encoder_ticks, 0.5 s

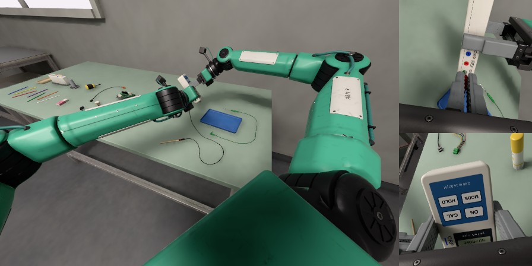R joints -58 114 57 91 146 -49 -39, 664 -352 992, 38 71 -60, 73 -63 -27, 70. L joints 92 -4 -88 91 -141 52 -76, 582 -313 987, 57 -68 -45, -39 -71 58, 5. Torso joints 496. Camera 123 -49 1291, 59 -40 -70, -56 -83 0
1388,3345,2691,3082,3706,1485,1601,70,3094,2003,1047,3078,439,2634,1186,5,496

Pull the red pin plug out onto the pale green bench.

1388,3345,2691,3082,3707,1485,1601,60,3134,1980,976,3051,504,2629,1057,0,496
